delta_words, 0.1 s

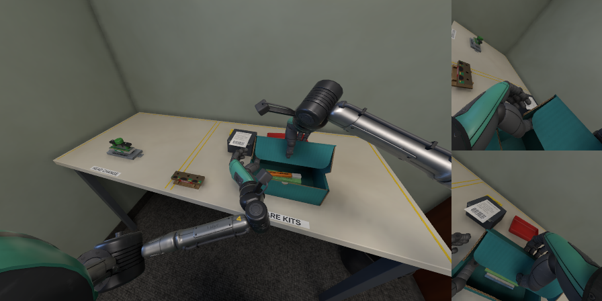R 187 298 384, 2 100 6, 33 -6 94, 49, tips 14 15 124, 21 78 125, 5 79 124, -12 77 122, -27 78 109. L 70 335 402, 50 9 86, 85 10 -51, 29, tips 13 -24 124, 21 -68 126, 4 -68 125, -12 -73 121, -28 -67 109. Base. Head 19 30. Camera 1288, -3 62 79, 100 5 0

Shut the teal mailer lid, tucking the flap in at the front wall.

R right 1 down 4 away 1 tipaway 0 close 16t501506500i500499500r500499500l500500500 L left 10 up 3 near 30 tipaway 0 open 12t504510499i500498500m500497500r499500500l501494500 B500500500
